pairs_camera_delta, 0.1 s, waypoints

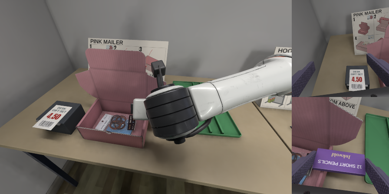R 40 42 420, 3 8 100, 100 2 -3, 117. L -395 -67 225, -5 -18 98, 100 4 6, 128. Base. Head 0 40. Camera 424, 0 -77 -64

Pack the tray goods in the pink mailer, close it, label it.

R: position x=-70 y=-6 z=+8 rotation rx=-0.2 ry=-1.4 rz=-0.4 grip=-10 | L: position x=+0 y=+0 z=+0 rotation rx=+0.0 ry=+0.1 rz=+0.0 | base forward=+0 left=+0 turn_left=+0.0 | head pan=+0.4 tilt=+0.0
